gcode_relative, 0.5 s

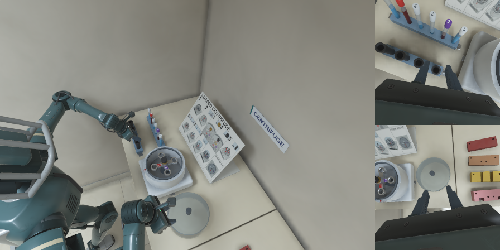R 409 -263 250, 50 0 -87, -1 -100 0, 43. L 476 242 119, 49 2 -87, 3 -100 0, 39. Base. Camera 300 -518 1050, 37 55 -75, 85 -52 3

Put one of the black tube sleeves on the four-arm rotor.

T2 G91 G1 X-5.6 Y-2.1 Z-34.2
